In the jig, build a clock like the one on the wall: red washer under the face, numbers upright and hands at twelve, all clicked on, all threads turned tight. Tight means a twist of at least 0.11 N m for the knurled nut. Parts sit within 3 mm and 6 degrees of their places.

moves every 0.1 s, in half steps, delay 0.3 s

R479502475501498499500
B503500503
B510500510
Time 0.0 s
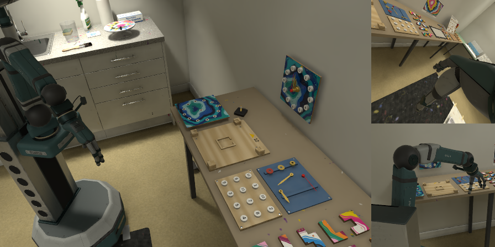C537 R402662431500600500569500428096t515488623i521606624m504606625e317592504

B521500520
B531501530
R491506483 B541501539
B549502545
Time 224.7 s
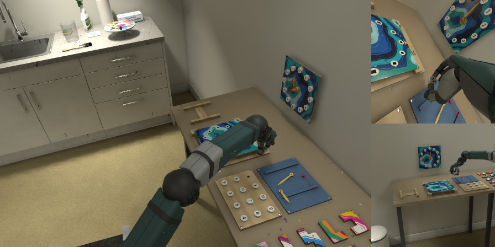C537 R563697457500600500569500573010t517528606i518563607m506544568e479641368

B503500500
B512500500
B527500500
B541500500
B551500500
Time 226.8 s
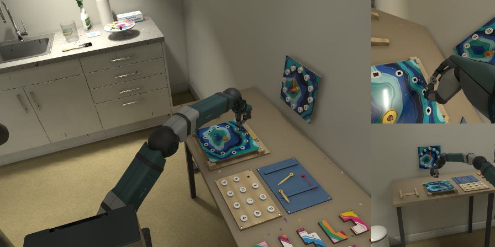C537 R548697503500600500569500573010t517528606i518563607m506544568e464641414

R490532493
R487526499
R489516503
hold
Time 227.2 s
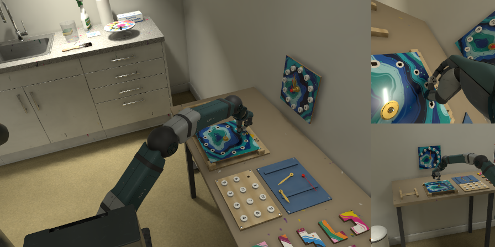C537 R549704499500600500570501571010t517528606i518563607m506544568e464639412

R486502506
hold
hold
hold
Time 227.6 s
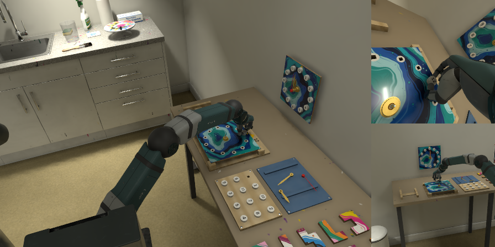C537 R550708498500600499570501571010t517528606i518563607m506544568e464639412

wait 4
R489500509
hold
hold
hold
R489502506
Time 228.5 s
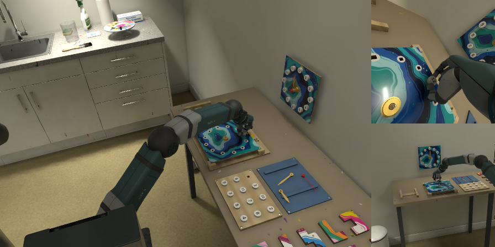C537 R549708498500600499570501571010t517528606i518563607m506544568e465639412

R490506507
R489510506
R486510506
R486508506
hold
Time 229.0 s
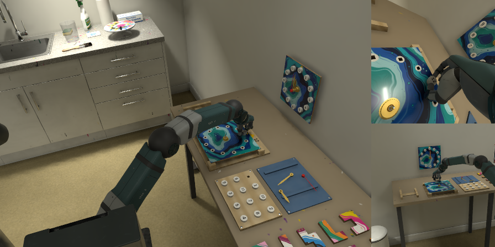C537 R550708498500600499570501571010t517528606i518563607m506544568e465640412

hold
Ri500499500
Rt500499500i500499500
Rt500498500i500502500
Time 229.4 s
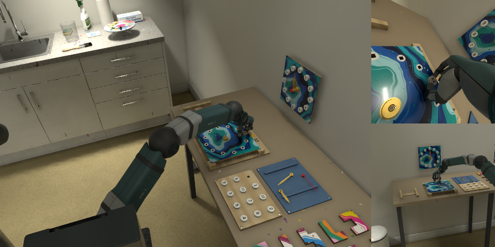C537 R550710498500600499570501571010t517528606i518563607m506544568e465640412

Rt499496500i499504500
hold
hold
Rt501500500i500502500m500500503
Ri500502500m500500504
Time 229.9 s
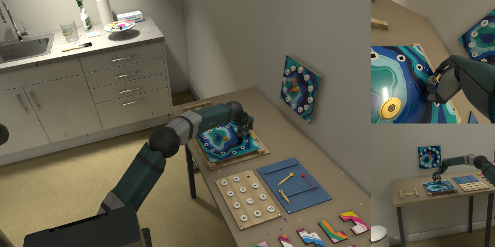C537 R550710498500600499570501571014t517525606i517565608m506544568e465640412

R489496506m500500505
R489490506
R486486506
R486484506
R486488506
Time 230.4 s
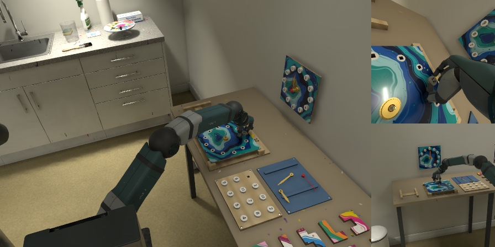C537 R550709498500600499570501571016t517525606i517568608m506543572e465640412

hold
R486500506
Rm500500501
hold
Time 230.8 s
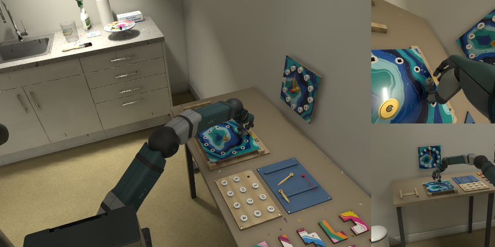C537 R550706498500600499570501571016t517525606i517569608m506544574e465640412

Rt500505500i500495500
R486502506
Ri500495500
R485502505i501495500
Rt500501500i501495500
Rt500497500i501495500
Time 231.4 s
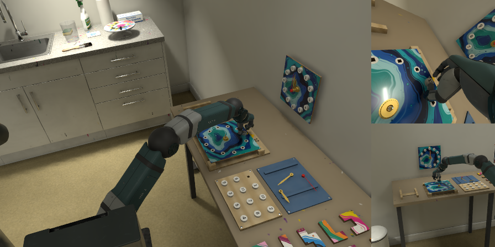C537 R550706498500600499570501571010t517529606i517565608m506543574e465639412

Ri501495500
Ri500495500
Ri500495500
Ri500495500
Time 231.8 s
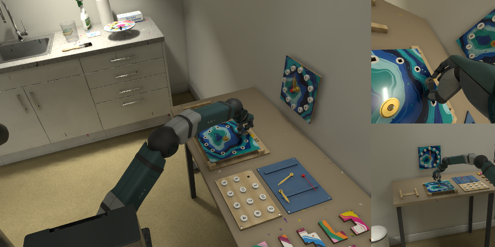C537 R550706498500600499570501571008t517529606i519559608m506544574e464639412

R488504508i500499499
R488508508t500506498i501495497m500500499
R486514506t500504500i500497500m499500500
R486514506t500504501
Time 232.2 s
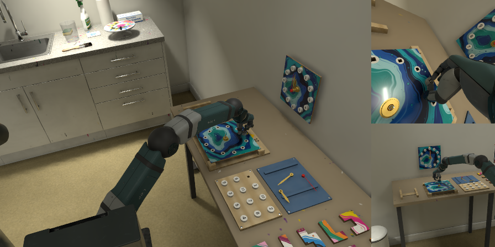C537 R550706498500600499570501571007t517527606i519554608m507543574e464639412

R486514506t500504501
R486520506t500504500
R486526506t500505500
R487532505t500505501
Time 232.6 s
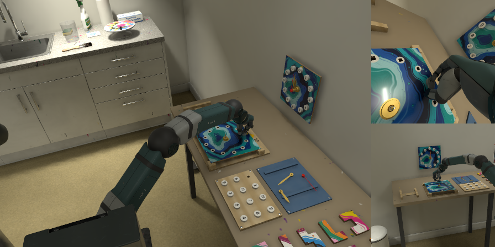C537 R550708498500600500570500571000t517531606i519550607m506543574e465640412

R487532505t500504501
R486532503
Rt501503502
hold
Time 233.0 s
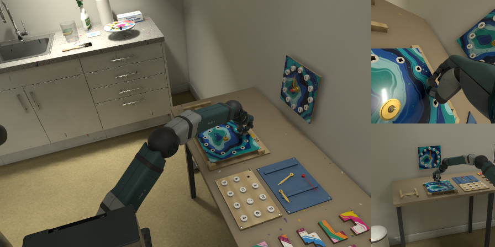C537 R550708498501600501570499571000t517537605i520550606m506543574e465640412

hold
R487536505t501503501
R487540505
hold
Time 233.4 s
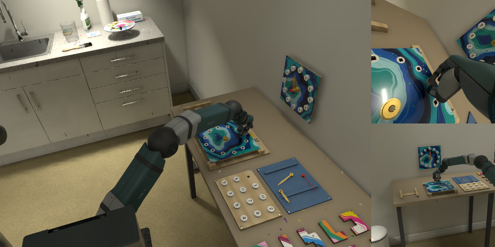C537 R550708498501600501570499571000t517539605i519551606m506543574e465640412

Rt501503499i500498500m500500499
Rt502510494i502491495m501500497
Rt503517489i503485490
R487534505t503518489
R486516503t502510495i502492495
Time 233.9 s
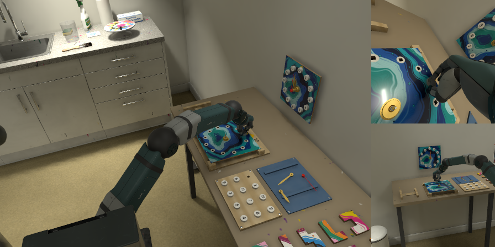C537 R550708498501600501570499571000t517540605i520551606m506543574e465640412

R486496503t501496501i499508501m500500502
R487472505t499484502i497518502
R487450505t499484503i497519503
R480450498t499487503i498514502m499500501
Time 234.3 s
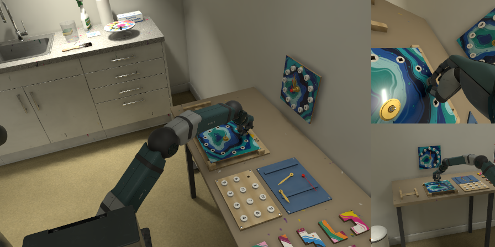C537 R550708498500600501571499571000t517540604i520551605m507543571e465640412

R473464491t500494501
R461478480
R447492469m500500501
R431498454
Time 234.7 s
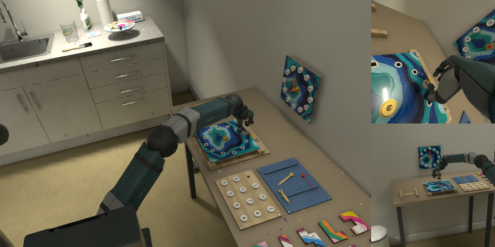C537 R549700498500600500570501571015t517526607i517569608m507543573e463638411

R420498445
R428498452499500499500
R444500469
R464502488
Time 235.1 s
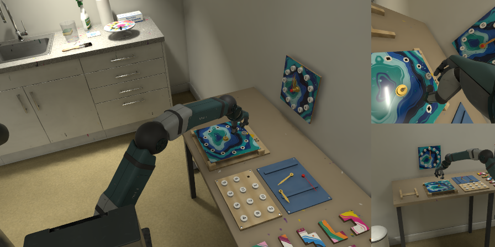C537 R541698490500600500570500571019t517523607i517571608m506543574e456627404

hold
hold
hold
hold
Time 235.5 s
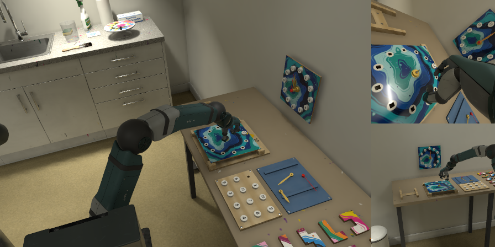C537 R531697480500600500570500571019t517523607i517571608m506543574e448618396

hold
R488500510
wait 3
B497500500
B487500500
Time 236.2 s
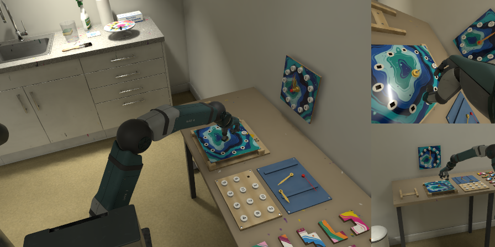C537 R531697481500600500570500571019t517523607i517571608m506543574e448618396

B474500500
B461500500
R488500508 B450500500
B442500500
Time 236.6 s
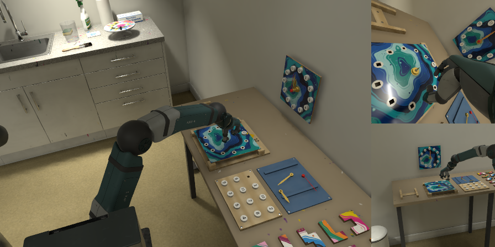C537 R532697478500600499570500572019t517523607i517571608m506543574e448618394

B438500500
B438500500
B440500500
B446500500
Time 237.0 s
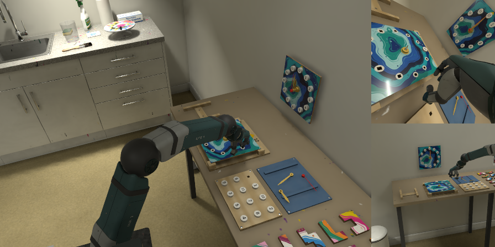C537 R539697456500600500570500572019t517523607i517571608m506543574e455619375

B454500500
B465500500
B478500500
hold
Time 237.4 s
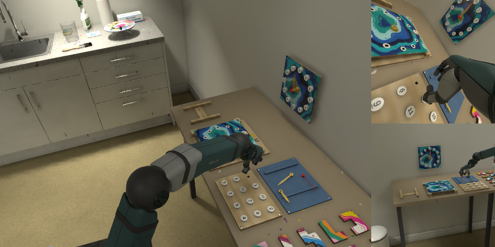C537 R546697432500600500570500572019t517523607i517571608m506543574e462619350

hold
R485504510 B500500500
hold
hold
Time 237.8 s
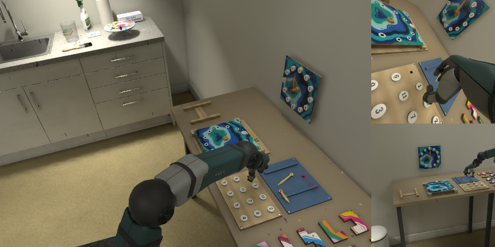C537 R549697425500600500570500572019t517523607i517571608m506543574e466618340

R488500510
hold
hold
R486522509t500501500i500499500
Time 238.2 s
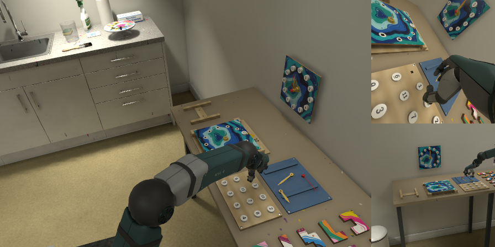C537 R548697425500600500570500572019t517523607i517571608m506543574e465618340

R488546510
R489564512
R489572512
R488560510
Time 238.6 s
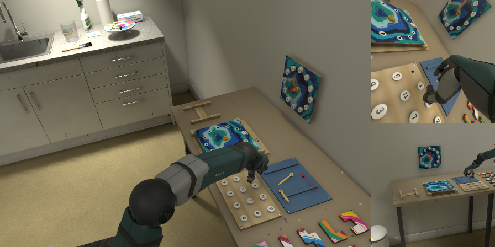C537 R548700425500600500570500572018t517524607i517570608m506543574e466619340

R486544509
R488522508
hold
hold
